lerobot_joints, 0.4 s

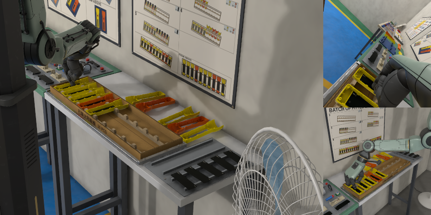R joints -3 1 83 31 -60 -67, 526 123 32, 9 -5 -99, 53 85 1, 0, tips 27 53 97, 23 56 148, 8 52 90, -14 48 80. Torso joints 829. Base. Camera -1048 -806 870, 83 31 -46, 36 -93 2
{"j1.pos": -3.0, "j2.pos": 0.8, "j3.pos": 83.1, "j4.pos": 31.5, "j5.pos": -60.3, "j6.pos": -67.3, "grip.pos": 0, "thumb_x.pos": 27.0, "thumb_y.pos": 52.7, "thumb_z.pos": 96.6, "index_x.pos": 23.4, "index_y.pos": 56.0, "index_z.pos": 148.2, "middle_x.pos": 7.8, "middle_y.pos": 52.2, "middle_z.pos": 90.0, "ring_x.pos": -13.7, "ring_y.pos": 48.5, "ring_z.pos": 80.0, "t1.pos": 828.8, "forward.pos": 0.0, "left.pos": 0.0, "turn_left.pos": 0.0}

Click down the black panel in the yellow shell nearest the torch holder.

{"j1.pos": -0.2, "j2.pos": -1.3, "j3.pos": 91.8, "j4.pos": 30.4, "j5.pos": -67.3, "j6.pos": -66.0, "grip.pos": 0, "thumb_x.pos": 27.0, "thumb_y.pos": 52.9, "thumb_z.pos": 96.6, "index_x.pos": 23.4, "index_y.pos": 56.4, "index_z.pos": 148.7, "middle_x.pos": 7.8, "middle_y.pos": 52.2, "middle_z.pos": 89.9, "ring_x.pos": -13.7, "ring_y.pos": 48.5, "ring_z.pos": 79.9, "t1.pos": 828.6, "forward.pos": -0.1, "left.pos": 0.0, "turn_left.pos": 0.0}
